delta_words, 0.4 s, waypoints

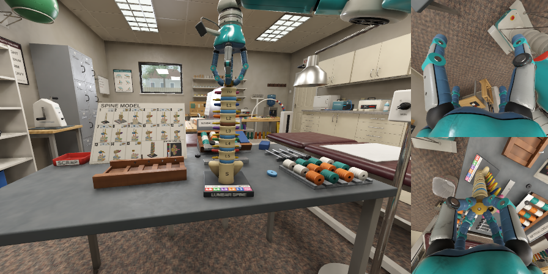R 63 -68 440, 0 100 1, 21 -1 98, 21, tips 0 -17 123, 16 0 123, 0 17 123, -18 0 123. L -358 -60 43, 0 100 0, 89 0 45, 126, tips 0 73 123, 73 0 123, 0 -73 123, -73 0 123. Base. Head -27 11. Camera 248, 0 19 98, 100 0 0

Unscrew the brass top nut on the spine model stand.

R right 1 near 1 ccw 52 close 15t500517491i474500484m500474484r526500484 L near 1 tipaway 0 B500500500 E500501
